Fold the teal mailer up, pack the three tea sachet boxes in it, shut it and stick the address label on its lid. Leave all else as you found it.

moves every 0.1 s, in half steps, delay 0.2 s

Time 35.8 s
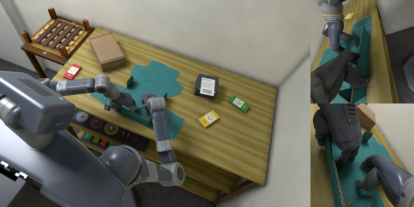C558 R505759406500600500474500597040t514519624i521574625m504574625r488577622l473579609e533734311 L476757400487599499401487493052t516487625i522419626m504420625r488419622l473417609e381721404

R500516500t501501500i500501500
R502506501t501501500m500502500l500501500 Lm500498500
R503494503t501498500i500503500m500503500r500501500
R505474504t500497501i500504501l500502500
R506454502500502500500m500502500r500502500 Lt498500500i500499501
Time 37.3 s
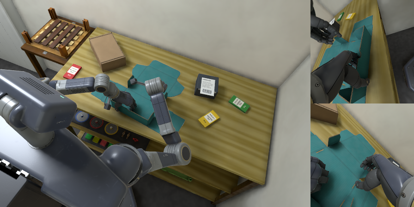C558 R517736414497600493538508592048t515515625i521579626m504578625r488579622l473581609e538719333 L476758401488599499401488493054t514488624i520418625m504419625r488419622l473417609e380720405

R520502514483552499500
R518504513482552500500 Lm501501500
R518506513482552500500 Lt500499500i501501500
R519508511482552500500
R519508511482552500500 Li501502500
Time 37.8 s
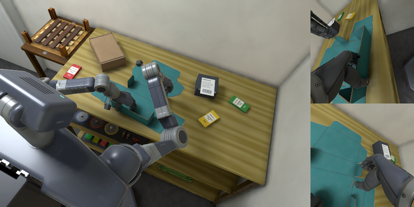C558 R523735418489598481577520560048t515515625i521579626m504578625r488579622l473581609e533711347 L476758401488599499401488493054t515488624i521418625m504419625r488419622l473417609e380720405

R519506511482552500500e473462545 Li501502501
R519506511482550500500e474456544
R521506509482550500500e473450542 Lm499500500
R521510509482550500500e464448543
R521512509483548499500e454446545 Li501503500
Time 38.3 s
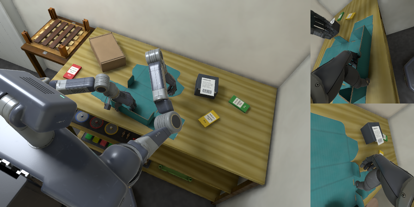C558 R528737421477593472595528512048t515515625i521579626m504578625r488579622l473581609e525701359 L476758401488599499401488492053t515487624i521418625m505420625r488419622l473417609e380720405

R513516506487536500500 Lt499499500
R509516502493522499500
R504512498497510500500
hold
hold
